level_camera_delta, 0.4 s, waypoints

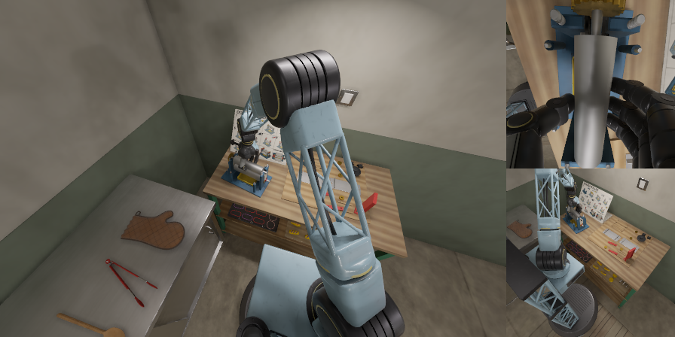R -22 761 627, -1 100 1, 49 0 87, 40, tips 0 -32 175, 30 32 178, 0 32 178, -30 31 178. Base. Head 17 52. Camera 1775, 1 79 62, 100 -1 0

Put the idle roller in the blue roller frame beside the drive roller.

R500507499500500500485t500529489i500483495m500483495r500483495 E499500
